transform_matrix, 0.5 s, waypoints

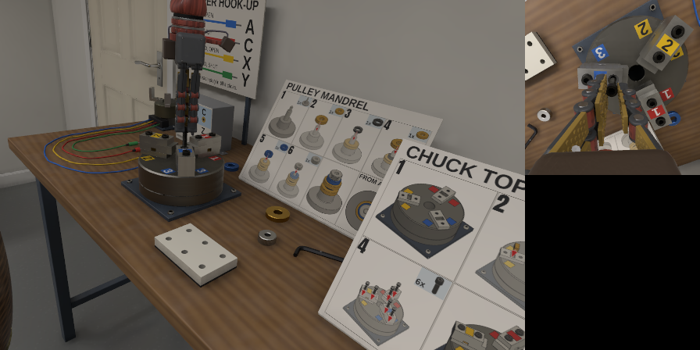R 481 -266 190, -1 1 -100, 75 66 0, 13. Camera -149 -656 408, 87 28 -41, 35 -93 11
matrix: -0.663 0.749 -0.007 0.481 0.749 0.663 0.005 -0.266 0.009 -0.002 -1.000 0.190; gripper: 0.013

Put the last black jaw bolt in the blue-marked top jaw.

matrix: -0.662 0.749 -0.006 0.481 0.749 0.662 0.004 -0.266 0.007 -0.002 -1.000 0.178; gripper: 0.000
